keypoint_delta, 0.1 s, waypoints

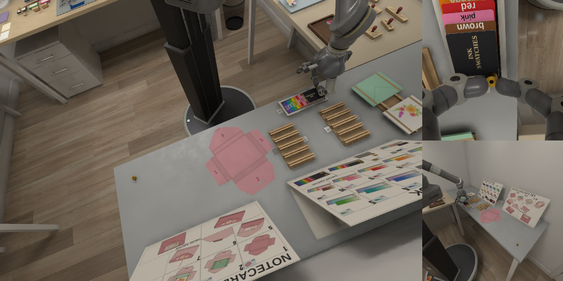R 333 674 522, 1 100 1, -22 0 97, 7, tips 0 -17 158, 30 104 171, 0 13 160, -30 105 171. Base. Camera 1516, -14 90 41, 99 16 0

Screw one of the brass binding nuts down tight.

R500500500507500498493500503t500498500i500500500m500502500 B501500499
